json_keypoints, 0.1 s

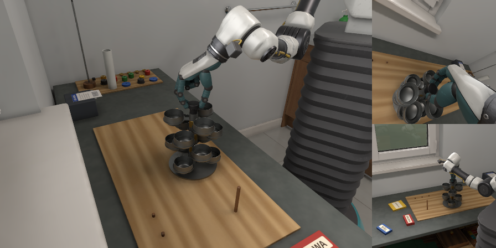R 604 -336 1003, 0 0 -100, 49 -87 0, 24, tips 18 26 124, 23 66 125, 6 65 125, -10 42 57, -22 41 51. Base. Camera 1136 -1 1320, -71 -48 -52, -56 83 0
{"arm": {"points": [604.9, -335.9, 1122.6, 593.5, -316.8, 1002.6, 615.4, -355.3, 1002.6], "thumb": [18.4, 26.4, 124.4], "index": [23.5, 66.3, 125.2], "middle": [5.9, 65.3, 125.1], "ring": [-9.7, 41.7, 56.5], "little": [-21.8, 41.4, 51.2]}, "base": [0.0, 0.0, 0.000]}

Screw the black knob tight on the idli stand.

{"arm": {"points": [605.3, -336.6, 1121.6, 594.8, -325.7, 1001.6, 614.7, -347.8, 1001.6], "thumb": [11.5, 50.4, 116.4], "index": [21.9, 53.5, 121.2], "middle": [6.3, 56.0, 121.5], "ring": [-10.7, 42.5, 55.7], "little": [-21.7, 42.0, 50.9]}}
